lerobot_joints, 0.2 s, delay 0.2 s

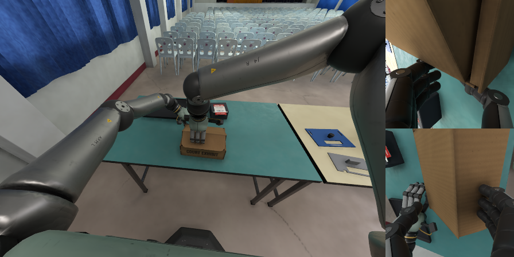R joints 123 2 -120 101 -60 6 10, 562 21 182, 38 -2 -93, -93 3 -38, 91, tips 0 -55 145, 23 53 147, 0 54 147, -23 53 146. L joints 86 11 -133 34 -6 64 70, 723 51 52, -7 -70 -71, 7 70 -71, 28, tips 0 24 145, 23 -22 147, 0 -22 147, -23 -22 147. Torso joints 661. Base. Head 6 46. Camera 136 9 629, 69 7 -72, 10 -99 0
{"right_j1.pos": 123.3, "right_j2.pos": 1.6, "right_j3.pos": -119.9, "right_j4.pos": 101.1, "right_j5.pos": -60.3, "right_j6.pos": 5.5, "right_j7.pos": 9.7, "right_grip.pos": 72, "right_thumb_x.pos": 0.0, "right_thumb_y.pos": -54.8, "right_thumb_z.pos": 144.7, "right_index_x.pos": 23.0, "right_index_y.pos": 53.5, "right_index_z.pos": 146.7, "right_middle_x.pos": 0.0, "right_middle_y.pos": 53.7, "right_middle_z.pos": 146.5, "right_ring_x.pos": -23.0, "right_ring_y.pos": 53.4, "right_ring_z.pos": 146.1, "left_j1.pos": 85.8, "left_j2.pos": 10.5, "left_j3.pos": -133.4, "left_j4.pos": 34.1, "left_j5.pos": -5.6, "left_j6.pos": 63.8, "left_j7.pos": 70.4, "left_grip.pos": 22, "left_thumb_x.pos": 0.0, "left_thumb_y.pos": 23.7, "left_thumb_z.pos": 144.7, "left_index_x.pos": 23.0, "left_index_y.pos": -22.4, "left_index_z.pos": 147.1, "left_middle_x.pos": 0.0, "left_middle_y.pos": -21.8, "left_middle_z.pos": 146.7, "left_ring_x.pos": -23.0, "left_ring_y.pos": -22.0, "left_ring_z.pos": 146.8, "t1.pos": 661.3, "forward.pos": 0.0, "left.pos": 0.0, "turn_left.pos": 0.0, "pan.pos": 5.8, "tilt.pos": 45.6}

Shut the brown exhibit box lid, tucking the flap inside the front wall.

{"right_j1.pos": 120.5, "right_j2.pos": 0.4, "right_j3.pos": -122.5, "right_j4.pos": 98.1, "right_j5.pos": -58.2, "right_j6.pos": 3.5, "right_j7.pos": 8.1, "right_grip.pos": 71, "right_thumb_x.pos": 0.0, "right_thumb_y.pos": -55.0, "right_thumb_z.pos": 144.5, "right_index_x.pos": 23.0, "right_index_y.pos": 52.8, "right_index_z.pos": 146.8, "right_middle_x.pos": 0.0, "right_middle_y.pos": 52.8, "right_middle_z.pos": 146.7, "right_ring_x.pos": -23.0, "right_ring_y.pos": 53.1, "right_ring_z.pos": 147.1, "left_j1.pos": 85.6, "left_j2.pos": 10.3, "left_j3.pos": -133.4, "left_j4.pos": 33.7, "left_j5.pos": -5.6, "left_j6.pos": 63.9, "left_j7.pos": 70.4, "left_grip.pos": 22, "left_thumb_x.pos": 0.0, "left_thumb_y.pos": 24.4, "left_thumb_z.pos": 144.6, "left_index_x.pos": 23.0, "left_index_y.pos": -22.2, "left_index_z.pos": 146.8, "left_middle_x.pos": 0.0, "left_middle_y.pos": -21.4, "left_middle_z.pos": 147.0, "left_ring_x.pos": -23.0, "left_ring_y.pos": -22.1, "left_ring_z.pos": 146.8, "t1.pos": 662.3, "forward.pos": 0.0, "left.pos": 0.0, "turn_left.pos": 0.0, "pan.pos": 5.6, "tilt.pos": 45.7}
